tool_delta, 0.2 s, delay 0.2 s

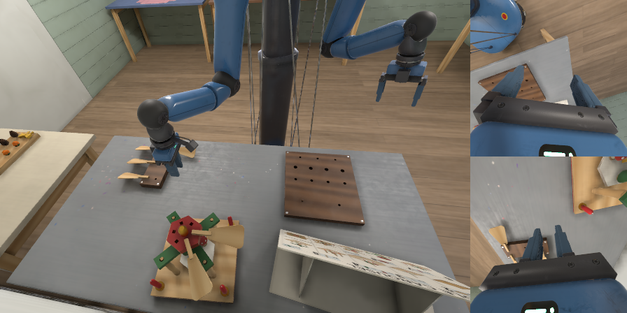R -239 552 437, -3 100 -1, -12 -1 -99, 27. L 522 488 644, 9 98 -17, 78 -18 -60, 94. Base. Camera 721, -6 76 65, 100 8 0

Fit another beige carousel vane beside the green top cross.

R451417536501499501500 L500500500 B500500500
